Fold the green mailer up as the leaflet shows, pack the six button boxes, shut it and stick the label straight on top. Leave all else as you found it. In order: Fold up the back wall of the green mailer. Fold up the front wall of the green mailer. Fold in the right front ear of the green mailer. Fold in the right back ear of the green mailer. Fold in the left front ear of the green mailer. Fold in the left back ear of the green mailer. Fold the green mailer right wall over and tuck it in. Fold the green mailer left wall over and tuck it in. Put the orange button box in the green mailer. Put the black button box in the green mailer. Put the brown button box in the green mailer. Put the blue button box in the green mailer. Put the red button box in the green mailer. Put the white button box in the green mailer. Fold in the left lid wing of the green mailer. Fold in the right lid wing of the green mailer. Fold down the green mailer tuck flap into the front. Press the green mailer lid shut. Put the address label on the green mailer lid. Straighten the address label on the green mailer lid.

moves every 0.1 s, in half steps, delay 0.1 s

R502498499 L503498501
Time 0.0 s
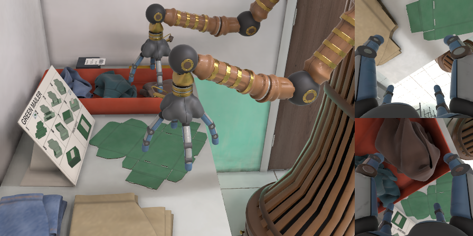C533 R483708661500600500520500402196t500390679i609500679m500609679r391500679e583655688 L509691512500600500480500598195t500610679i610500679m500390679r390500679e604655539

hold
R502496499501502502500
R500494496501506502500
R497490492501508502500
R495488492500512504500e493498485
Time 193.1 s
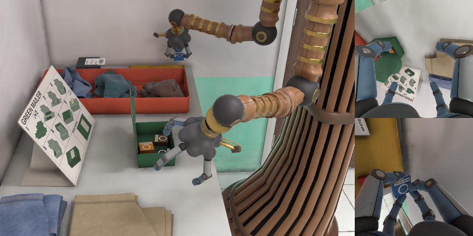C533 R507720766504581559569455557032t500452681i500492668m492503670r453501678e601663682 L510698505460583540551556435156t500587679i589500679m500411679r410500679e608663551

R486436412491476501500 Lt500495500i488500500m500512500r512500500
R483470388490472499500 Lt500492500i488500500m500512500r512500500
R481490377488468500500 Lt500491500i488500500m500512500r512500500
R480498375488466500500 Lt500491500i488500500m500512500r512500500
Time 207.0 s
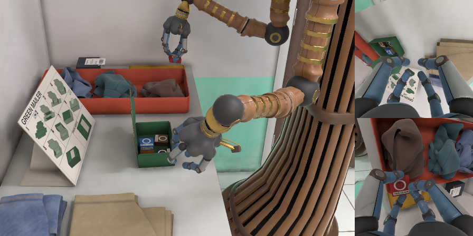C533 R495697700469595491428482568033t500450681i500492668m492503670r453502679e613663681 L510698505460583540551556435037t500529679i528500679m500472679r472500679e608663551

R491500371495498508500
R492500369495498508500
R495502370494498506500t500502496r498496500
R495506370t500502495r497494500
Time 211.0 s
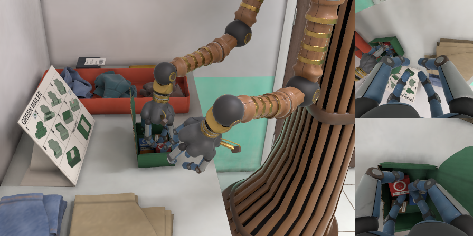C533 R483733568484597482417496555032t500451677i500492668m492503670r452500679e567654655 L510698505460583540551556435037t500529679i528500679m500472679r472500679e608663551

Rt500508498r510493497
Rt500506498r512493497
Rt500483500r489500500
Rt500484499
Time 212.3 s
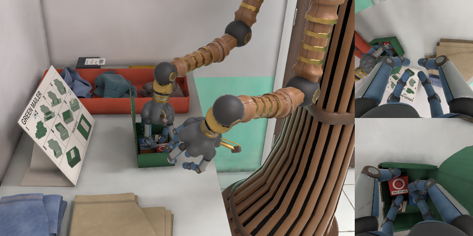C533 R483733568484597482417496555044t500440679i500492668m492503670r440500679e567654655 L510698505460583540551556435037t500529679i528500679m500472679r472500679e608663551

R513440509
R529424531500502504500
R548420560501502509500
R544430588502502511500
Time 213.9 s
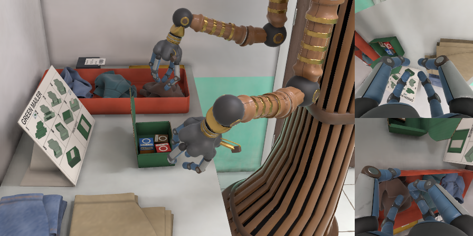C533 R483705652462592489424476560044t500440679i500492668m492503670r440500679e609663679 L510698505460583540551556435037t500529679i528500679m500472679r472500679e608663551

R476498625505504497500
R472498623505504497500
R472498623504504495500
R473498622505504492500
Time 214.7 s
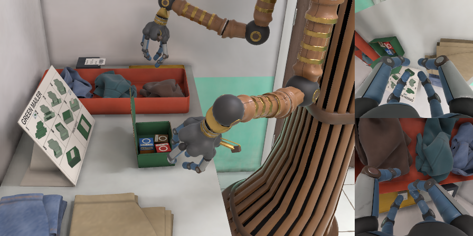C533 R470705707469595496425478562044t500440679i500492668m492503670r440500679e592662681 L510698506460583540551556435037t500529679i528500679m500472679r472500679e608663551

R472500620506502491500
R473516617506504491500
R475536609506504491500
R484570575505504492500
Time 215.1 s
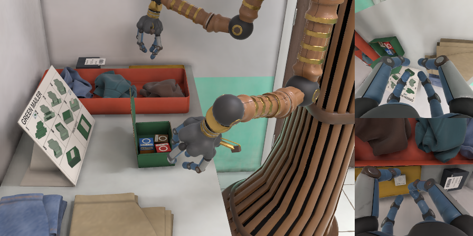C533 R464708733475597499425481563044t500440679i500492668m492503670r440500679e575659687 L510698506460583540551556435037t500529679i528500679m500472679r472500679e608663551

R492598539505502492500
R500592514
R502564503503502498500
R504534500
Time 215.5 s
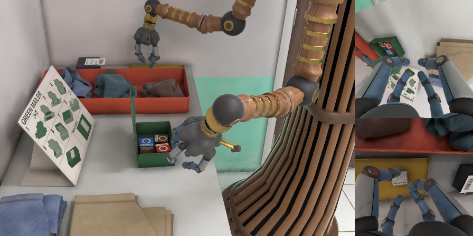C533 R462725742480598500424484563044t500440679i500492668m492503670r440500679e567656690 L509698506460583540551556435037t500529679i528500679m500472679r472500679e608663551

R502510496503500501500
hold
R502498499
R500500500
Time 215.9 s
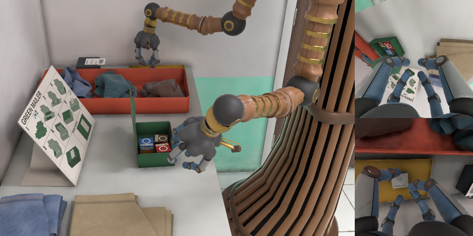C533 R462730742481598502424484563044t500440679i500492668m492503670r440500679e567656690 L510698506460583540551556435037t500529679i528500679m500472679r472500679e608663551

R501512502
R501524502
R501530502
R501530502
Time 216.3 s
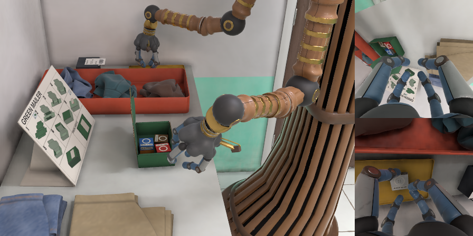C533 R462733742481598502424484563044t500440679i500492668m492503670r440500679e566656691 L510698506460583540551556435037t500529679i528500679m500472679r472500679e608663551

R503522501
R502514499
R502508499
R502502499
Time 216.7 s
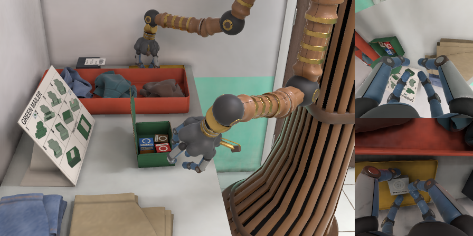C533 R462738742481598502424484563044t500440679i500492668m492503670r440500679e566655691 L510698506460583540551556435037t500529679i528500679m500472679r472500679e608663551

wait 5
R502498499
hold
hold
Rt500510500r510500500
Rt500513500r512500500
hold
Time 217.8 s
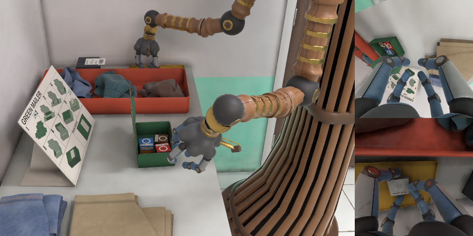C533 R461739742481598502424484563042t500442679i500492668m492503670r442500679e566655691 L510698506460583540551556435037t500529679i528500679m500472679r472500679e608663551

hold
Rt500504500r506499499
Rt500506499r508498498
Rt500508499r510497497
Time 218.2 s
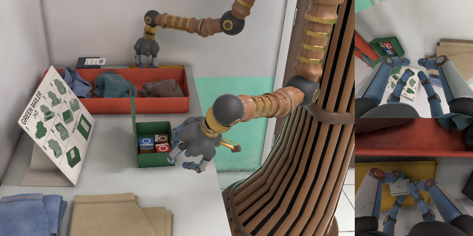C533 R461739742481598502424484563032t500451679i500492668m492503670r450501680e566655691 L510698506460583540551556435037t500529679i528500679m500472679r472500679e608663551

Rt500508498r512495496
Rt500508497r512493496
Rt500508496r513491496
hold
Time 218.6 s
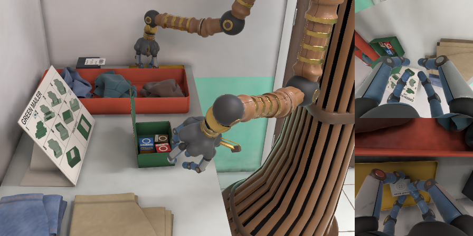C533 R462739742481598502424484563030t500454679i500492668m492503670r452502679e566655691 L510698506460583540551556435037t500529679i528500679m500472679r472500679e608663551

hold
R502470499
R502438499
R503408498499500503500
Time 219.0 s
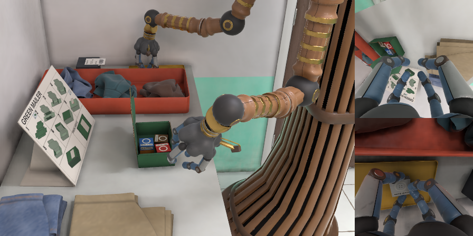C533 R461736742480598502424484563030t500454678i500492668m492503670r452502679e566656691 L509698506460583540551556435037t500529679i528500679m500472679r472500679e608663551

R506386494499500506500
R509380480499500506500
R511388462499500506500
R520420428500498507500
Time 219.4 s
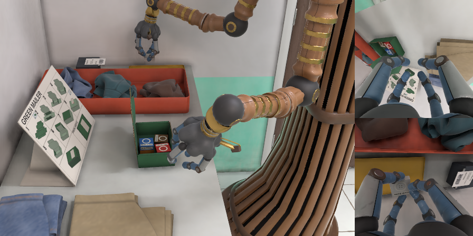C533 R462716741477597502425481563030t500454678i500492668m492503670r452502679e570657689 L510698506460583540551556435037t500529679i528500679m500472679r472500679e608663551

R528452399498498508500
R534478383498500508500
R536494377500500507500
R536500377500498507500
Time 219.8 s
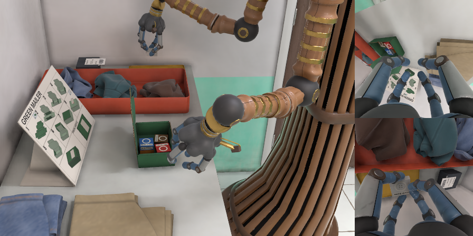C533 R466701723471596502426476563030t500454678i500492668m492503670r452502679e583661683 L510698506460583540551556435037t500529679i528500679m500472679r472500679e608663551

R534500379498498508500
R534502379498498508500
R535502380500498507500
R534502379500500507500
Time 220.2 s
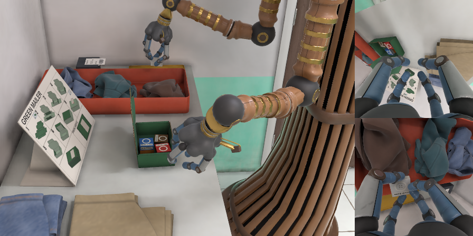C533 R474701696465594502427472563030t500454678i500492668m492503670r452502679e599663680 L510698505460583540551556435037t500529679i528500679m500472679r472500679e608663551

R532502380499500506500
R529506379501498502500
R525508380502498499500
R523512381501500494500
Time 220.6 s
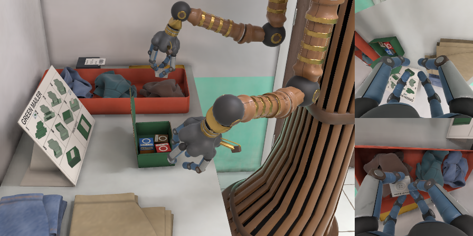C533 R481702665461592503428467562030t500454678i500492668m492503670r452502679e608663679 L510698505460583540551556435037t500529679i528500679m500472679r472500679e608663551

R520512380500500493500
R519514378502498492500
R520514380501498490500
R520514380501500490500
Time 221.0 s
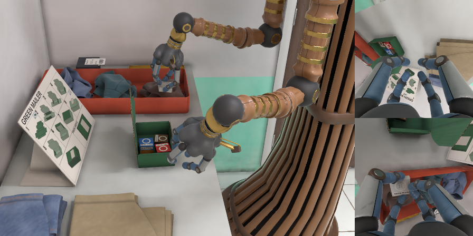C533 R486705638465594505427470561030t500454678i500492668m492503670r452502679e603663676 L509698505460583540551556435037t500529679i528500679m500472679r472500679e608663551

R518516379501500490500
R510524382501500490500
R500534386501498490500
R483550399501498490500
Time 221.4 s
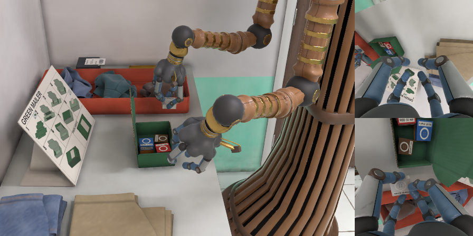C533 R490709614471596507425473561030t500454678i500492668m492503670r452502679e590662669 L510698505460583540551556435037t500529679i528500679m500472679r472500679e608663551

R468564416499500491500
R467558441497500492500
R475540464497498495500
R486518485
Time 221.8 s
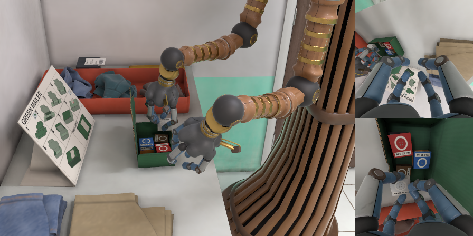C533 R484723591479597510424477561030t500454678i500492668m492503670r452502679e573657659 L509698505460583540551556435037t500529679i528500679m500472679r472500679e608663551

R497502499
hold
hold
hold
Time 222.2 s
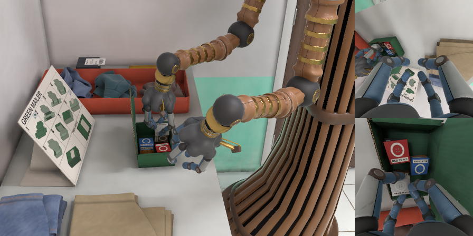C533 R483725589480598508423479560030t500454678i500492668m492503670r452502679e571656657 L510698505460583540551556435037t500529679i528500679m500472679r472500679e608663551

hold
R500500504
R500500504
hold
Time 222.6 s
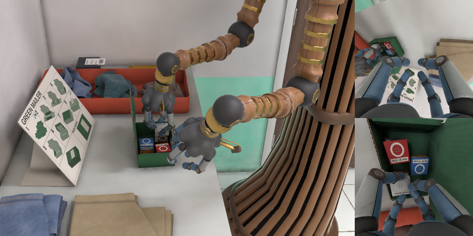C533 R482725589480598508423479560030t500454678i500492668m492503670r452502679e571656657 L510698505460583540551556435037t500529679i528500679m500472679r472500679e608663551

hold
R501514502
R499528503
R501530502
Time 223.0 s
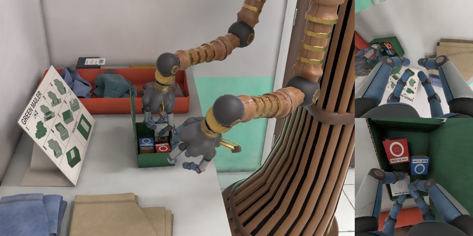C533 R482726589479598508423479560030t500454678i500492668m492503670r452502679e571656657 L510698505460583540551556435037t500529679i528500679m500472679r472500679e608663551

R501524502
R498516501
R494508502
hold
